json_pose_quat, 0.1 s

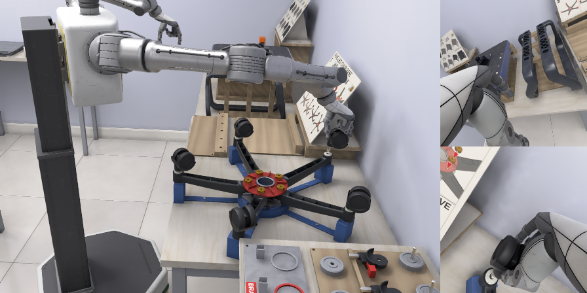R 809 -410 963, -3 1 -100, 91 -42 -3, 28, tips 14 22 134, 18 84 136, 7 48 68, -12 47 60. L 487 521 1093, 0 0 -100, -100 0 0, 53, tips 11 -4 134, 17 -98 136, 7 -47 80, -11 -44 71. Base. Camera -138 -1511 1620, 36 81 -46, 92 -39 4
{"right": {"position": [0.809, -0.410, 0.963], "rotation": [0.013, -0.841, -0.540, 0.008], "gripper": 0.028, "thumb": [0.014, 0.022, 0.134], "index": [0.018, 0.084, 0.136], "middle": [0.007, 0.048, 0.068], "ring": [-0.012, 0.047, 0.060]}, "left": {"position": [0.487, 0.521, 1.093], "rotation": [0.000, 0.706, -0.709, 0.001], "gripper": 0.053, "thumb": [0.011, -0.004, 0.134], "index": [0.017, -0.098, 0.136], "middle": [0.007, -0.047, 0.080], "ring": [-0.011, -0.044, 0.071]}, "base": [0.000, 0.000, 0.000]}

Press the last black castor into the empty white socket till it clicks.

{"right": {"position": [0.808, -0.410, 0.956], "gripper": 0.013, "thumb": [0.020, 0.062, 0.119], "index": [0.021, 0.047, 0.125]}, "left": {"position": [0.486, 0.520, 1.093], "thumb": [0.010, -0.004, 0.134]}}
